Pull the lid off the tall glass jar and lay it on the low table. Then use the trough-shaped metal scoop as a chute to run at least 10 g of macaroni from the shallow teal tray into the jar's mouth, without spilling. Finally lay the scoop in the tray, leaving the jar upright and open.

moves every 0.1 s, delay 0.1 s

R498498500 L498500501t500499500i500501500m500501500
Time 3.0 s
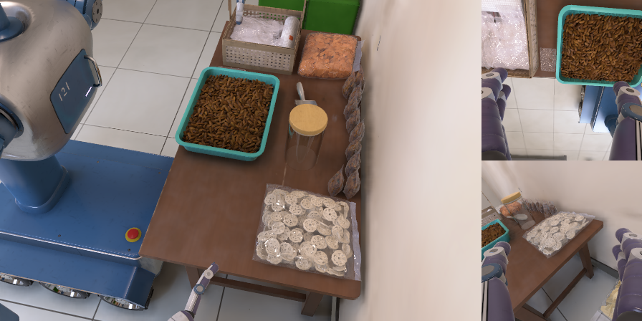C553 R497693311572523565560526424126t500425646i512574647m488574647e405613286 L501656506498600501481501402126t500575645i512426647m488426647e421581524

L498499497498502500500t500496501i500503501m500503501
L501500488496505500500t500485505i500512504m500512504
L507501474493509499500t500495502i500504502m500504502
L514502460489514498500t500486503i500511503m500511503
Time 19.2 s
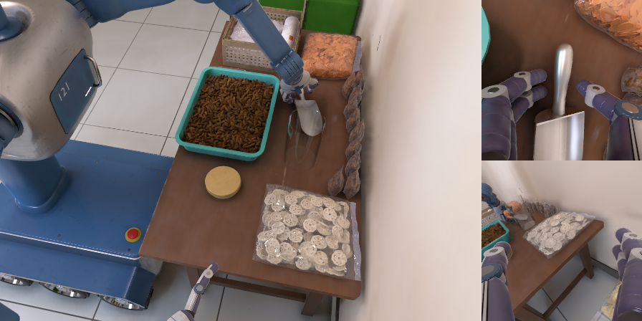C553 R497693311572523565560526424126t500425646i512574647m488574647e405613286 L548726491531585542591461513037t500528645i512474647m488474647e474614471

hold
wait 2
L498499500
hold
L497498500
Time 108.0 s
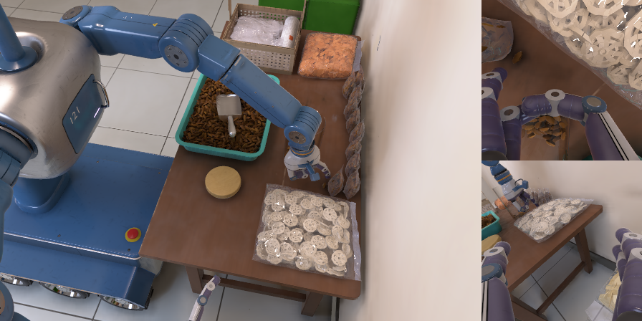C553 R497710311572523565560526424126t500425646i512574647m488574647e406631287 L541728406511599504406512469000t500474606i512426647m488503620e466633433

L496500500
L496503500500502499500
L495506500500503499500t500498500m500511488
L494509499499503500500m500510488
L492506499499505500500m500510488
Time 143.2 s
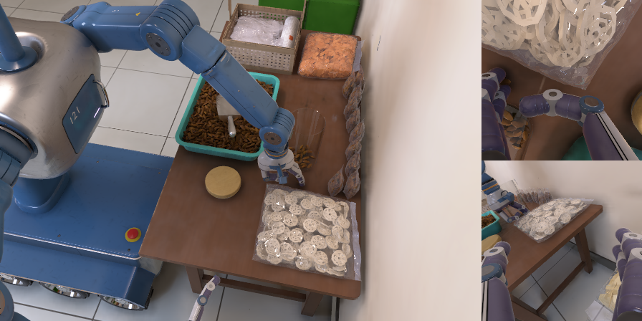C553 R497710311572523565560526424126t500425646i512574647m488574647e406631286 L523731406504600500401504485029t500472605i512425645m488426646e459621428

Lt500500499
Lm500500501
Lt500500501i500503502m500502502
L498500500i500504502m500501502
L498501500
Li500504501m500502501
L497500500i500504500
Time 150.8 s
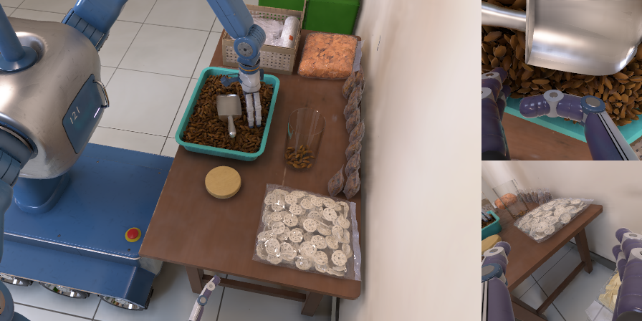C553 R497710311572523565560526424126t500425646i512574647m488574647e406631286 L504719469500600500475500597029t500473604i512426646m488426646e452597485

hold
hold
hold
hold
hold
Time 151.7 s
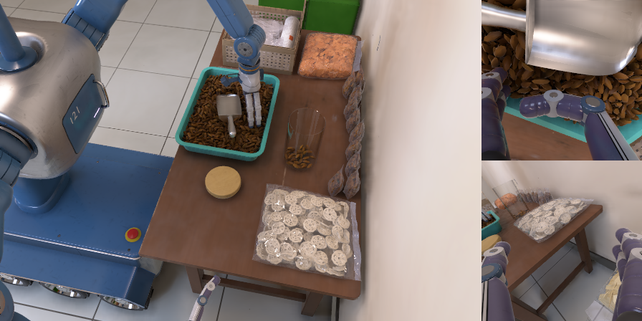C553 R497710311572523565560526424126t500425646i512574647m488574647e406631286 L504719469500600500475500597029t500473604i512426646m488426646e452597485

hold
hold
hold
hold
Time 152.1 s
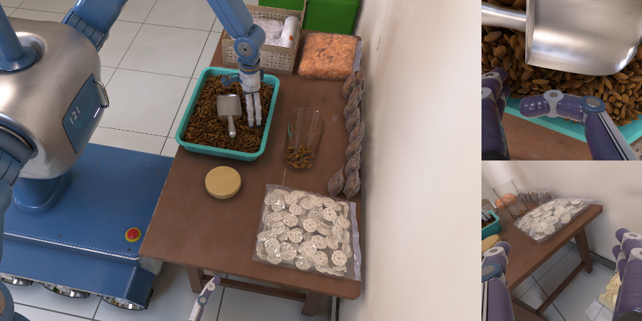C553 R497710311572523565560526424126t500425646i512574647m488574647e406631286 L504719469500600500475500597029t500473604i512426646m488426646e452597485

hold
hold
hold
hold
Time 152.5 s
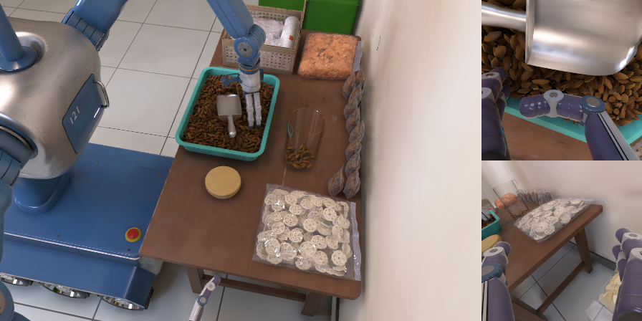C553 R497710311572523565560526424126t500425646i512574647m488574647e406631286 L504719469500600500475500597029t500473604i512426646m488426646e452597485

hold
hold
hold
hold
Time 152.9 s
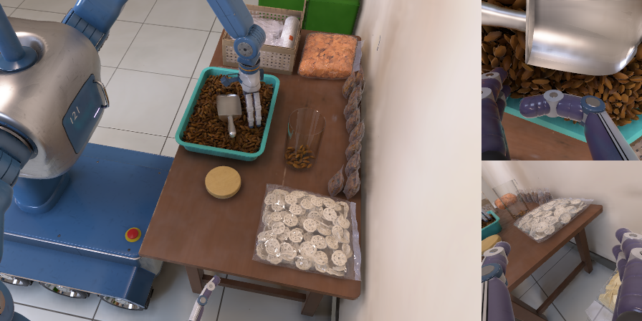C553 R497710311572523565560526424126t500425646i512574647m488574647e406631286 L504719469500600500475500597029t500473604i512426646m488426646e452597485

hold
hold
hold
hold
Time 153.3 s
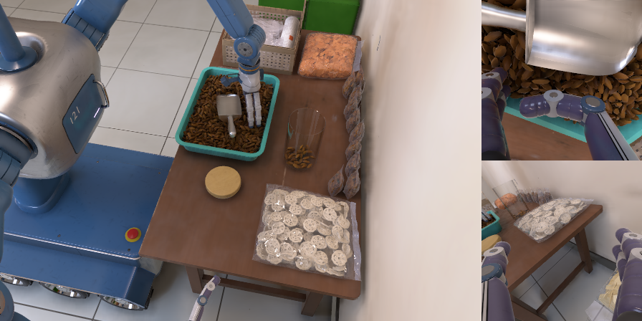C553 R497710311572523565560526424126t500425646i512574647m488574647e406631286 L504719469500600500475500597029t500473604i512426646m488426646e452597485

hold
hold
hold
hold
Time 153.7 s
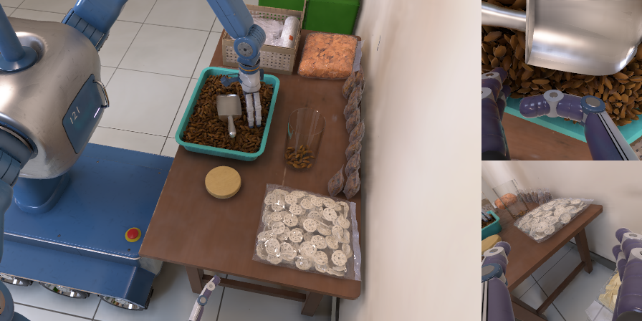C553 R497710311572523565560526424126t500425646i512574647m488574647e406631286 L504719469500600500475500597029t500473604i512426646m488426646e452597485

hold
hold
hold
hold
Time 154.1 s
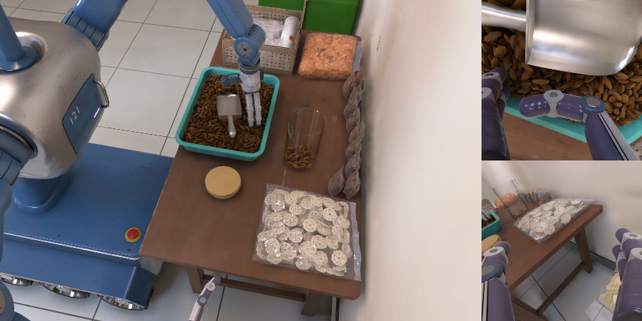C553 R497710311572523565560526424126t500425646i512574647m488574647e406631286 L504719469500600500475500597029t500473604i512426646m488426646e452597485

L499496500500501499500
L498494497501503499500
L498494491501505500500
L498496486500507500500
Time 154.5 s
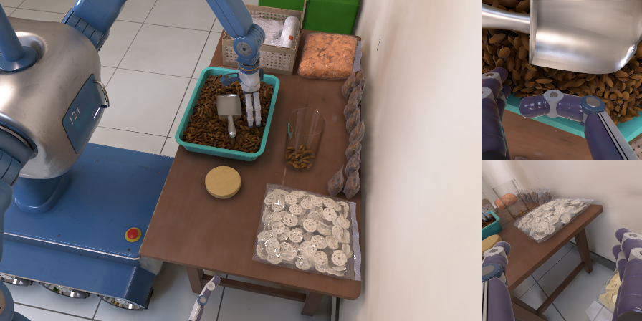C553 R497710311572523565560526424126t500425646i512574647m488574647e406631287 L504717468500600500478500598029t500473604i512426646m488426646e452596484

L498501486500507500500
L497505488500506500500
L498505493
L498504497
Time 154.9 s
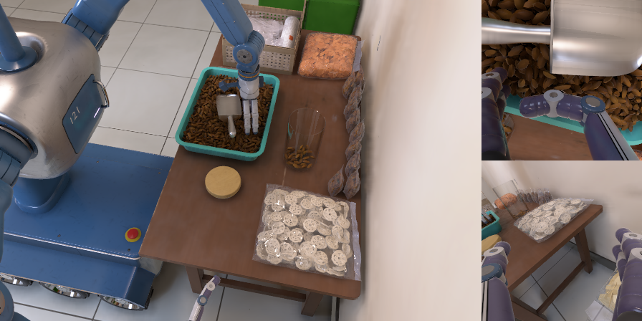C553 R497710311572523565560526424126t500425646i512574647m488574647e406631287 L504718461500600501487499599029t500473604i512426646m488426646e453595475

hold
L499500501
hold
hold
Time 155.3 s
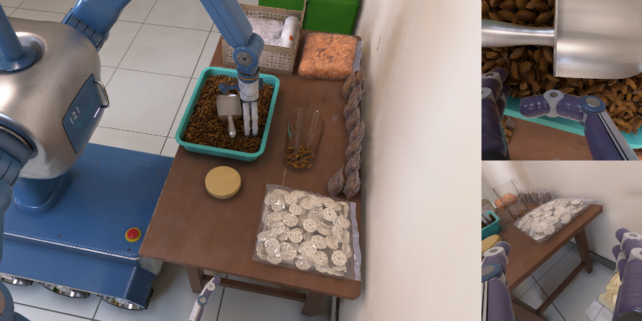C553 R497710311572523565560526424126t500425646i512574647m488574647e406631287 L504719461500600500487500599029t500473604i512426646m488426646e453595474

hold
hold
hold
L498499502
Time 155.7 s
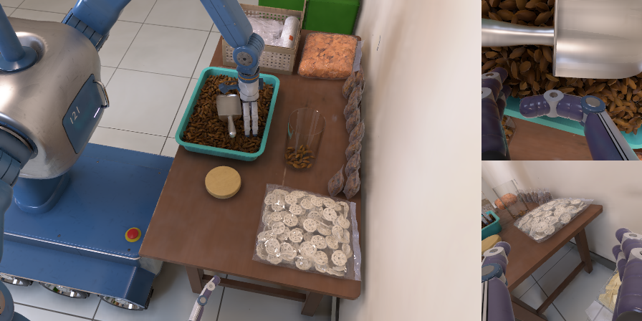C553 R497710311572523565560526424126t500425646i512574647m488574647e406631286 L504719461500600500487500599029t500473604i512426646m488426646e453595474

hold
hold
hold
hold
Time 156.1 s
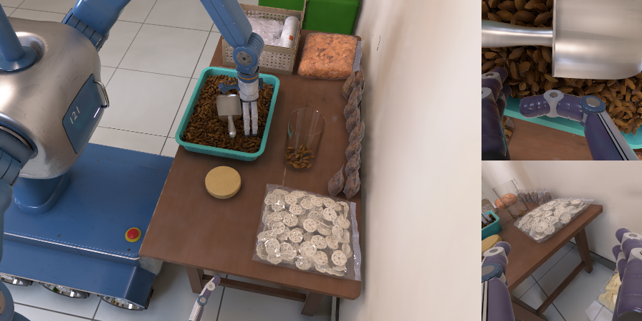C553 R497710311572523565560526424126t500425646i512574647m488574647e406631287 L504719461500600500487500599029t500473604i512426646m488426646e453595474

Li500490496
Li500489495
hold
hold
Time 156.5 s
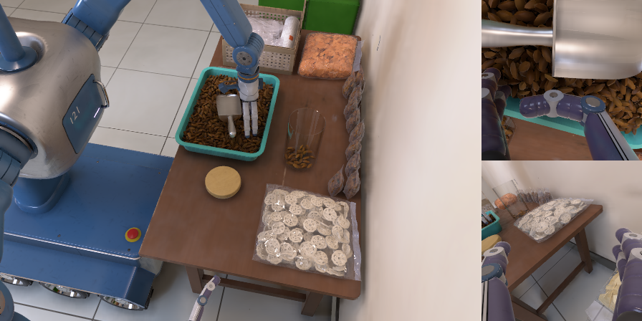C553 R497710311572523565560526424126t500425646i512574647m488574647e406631286 L504719461500600500487500599033t500473604i512418643m488426646e453595474

hold
hold
Lt500500501
hold
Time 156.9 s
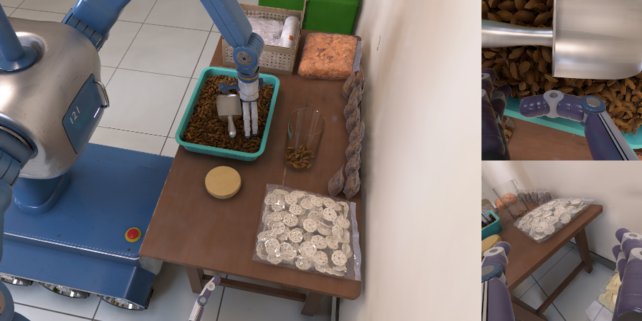C553 R497710311572523565560526424126t500425646i512574647m488574647e406631286 L504719461500600500487500599035t500472604i512415642m488426646e453595474

hold
hold
hold
hold
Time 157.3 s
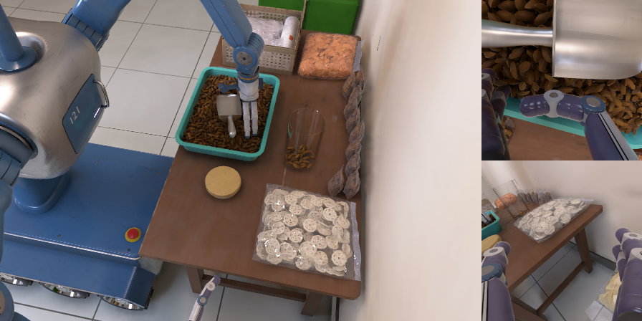C553 R497710311572523565560526424126t500425646i512574647m488574647e406631286 L504719461500600500487500599034t500472605i512415642m488426646e453595474

hold
hold
hold
hold
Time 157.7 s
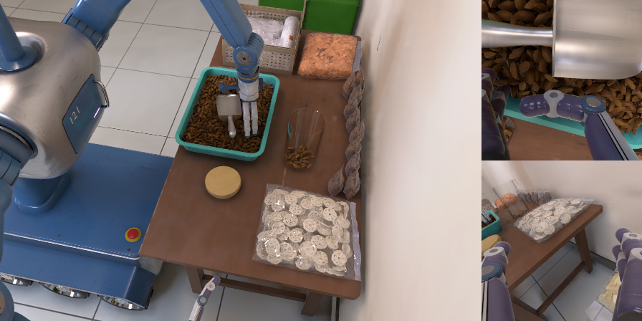C553 R497710311572523565560526424126t500425646i512574647m488574647e406631286 L504719461500600500487500599034t500472605i512415642m488426646e453595474

hold
hold
hold
L499494501
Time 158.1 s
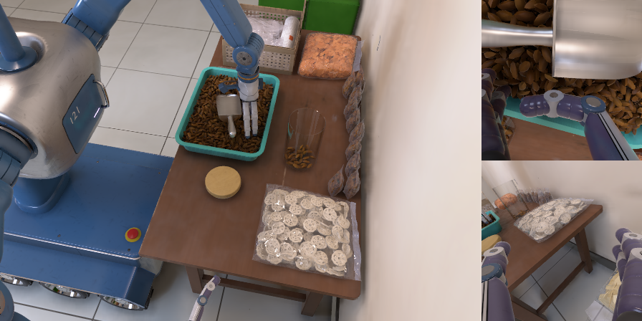C553 R497710311572523565560526424126t500425646i512574647m488574647e406631286 L504719461500600500487500599034t500472605i512415642m488426646e453595474

L499488501
L498478501
L498469503499499500500
L493466512497495499500
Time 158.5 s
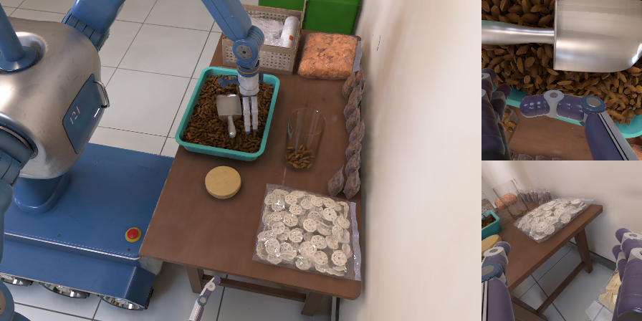C553 R497710311572523565560526424126t500425646i512574647m488574647e406631287 L504712461500600500487500599034t500472605i512415642m488426646e450592475

L488466522495490499500
L485471528493487499500
L484476530493486499500
L486484524495489500500
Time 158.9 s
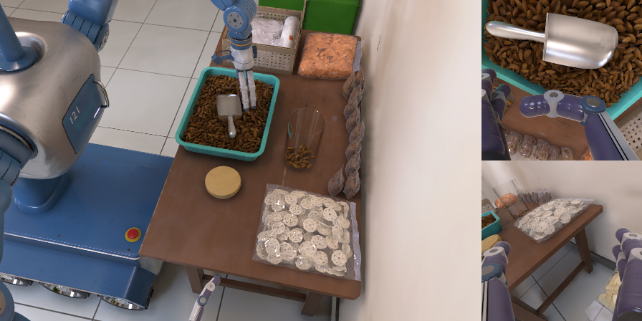C553 R497710311572523565560526424126t500425646i512574647m488574647e406631287 L499699470504600491472510596035t500472605i512415642m488426646e438588495

L490491516497493500500
L494496509
hold
hold
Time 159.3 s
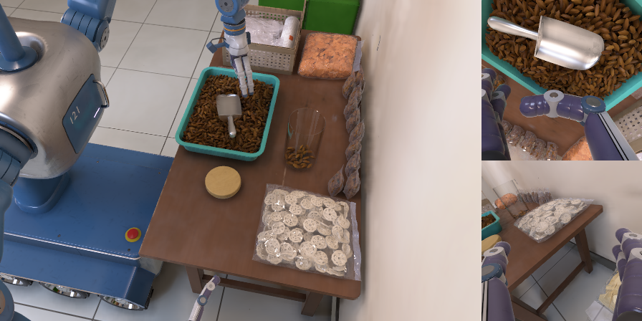C553 R497710311572523565560526424126t500425646i512574647m488574647e406631287 L496696475505599486465515592035t500472605i512415642m488426646e429593514

hold
L497499502500499500500
L499498502t500515520i500526507m500522502
L506495503t500555539i500525505m500516500
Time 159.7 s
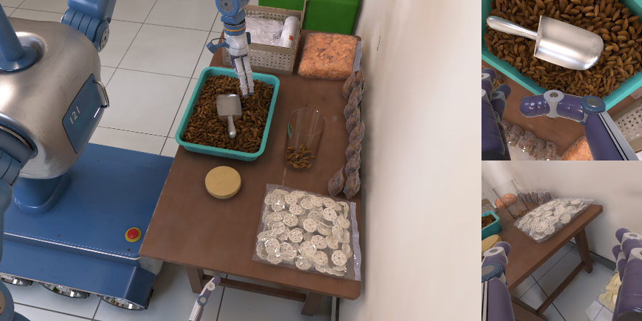C553 R497710311572523565560526424126t500425646i512574647m488574647e406631286 L496696475505599487464514592034t500473606i512416642m488427647e429593513

L514492504t500583538i500510503m500499499
L517491503t500583522i500492500m500485499
L515492503t500557503m500487499
L508495502m500494500
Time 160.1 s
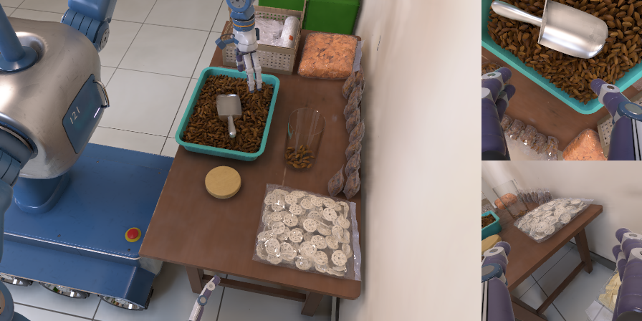C553 R497710311572523565560526424126t500425646i512574647m488574647e406631287 L503693476505599487464514592111t500557650i512428647m488429647e432591508

Lt500511497m500498500
Lm500499500
Lt500502499
hold
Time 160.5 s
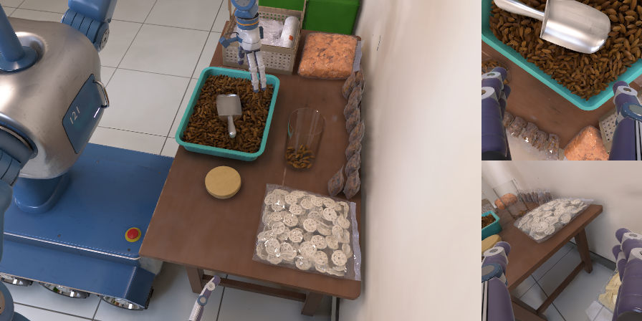C553 R497710311572523565560526424126t500425646i512574647m488574647e406631287 L505692476505599487464514592126t500575646i512425647m488426647e433591507

hold
hold
hold
hold
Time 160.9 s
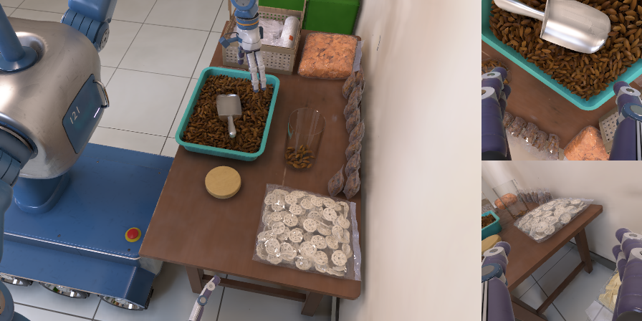C553 R497710311572523565560526424126t500425646i512574647m488574647e406631287 L505692476505599487464514592126t500575645i512425647m488426647e433591507

hold
hold
hold
hold
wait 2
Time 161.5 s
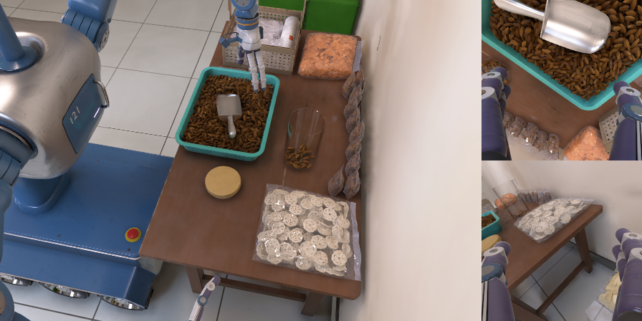C553 R497710311572523565560526424126t500425646i512574647m488574647e406631287 L505692476505599487464514592126t500575645i512425647m488426647e433591507

hold
hold
hold
hold
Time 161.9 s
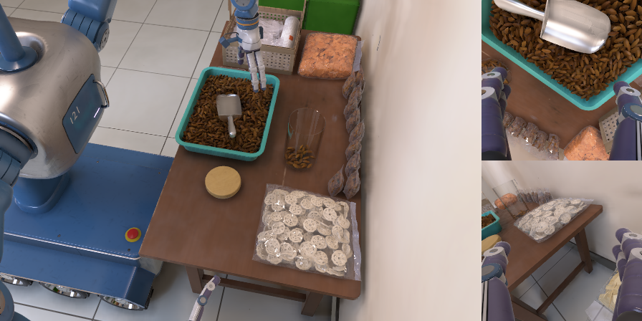C553 R497710311572523565560526424126t500425646i512574647m488574647e406631287 L505692476505599487464514592126t500575645i512425647m488426647e433591507

hold
hold
hold
hold
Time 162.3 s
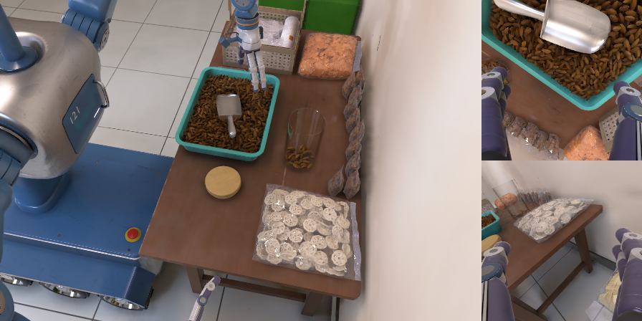C553 R497710311572523565560526424126t500425646i512574647m488574647e406631287 L505692476505599487464514592126t500575645i512425647m488426647e433591507

done
